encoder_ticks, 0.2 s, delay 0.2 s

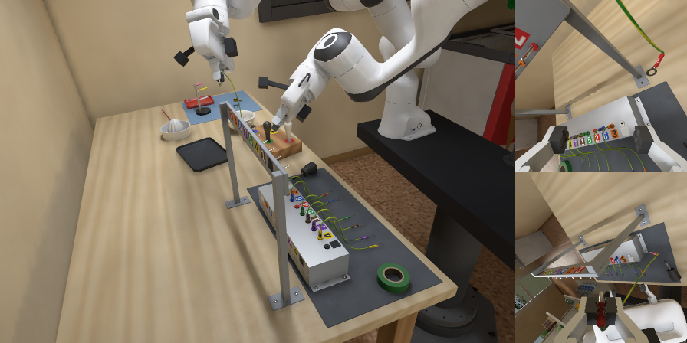R joints 5 35 15 63 24 70 34, 780 -84 354, 6 55 -83, -38 -76 -53, 8. L joints 20 25 24 102 -78 55 63, 656 -25 227, 75 29 -60, -17 -79 -59, 65. Camera 859 749 586, -15 -83 -53, -97 23 -9
2102,2450,2216,2768,2319,2849,2433,8,2277,2328,2318,3213,1165,2679,2761,65

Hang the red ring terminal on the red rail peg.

2102,2450,2217,2767,2319,2849,2434,0,2335,2406,2297,3146,1076,2725,2799,65
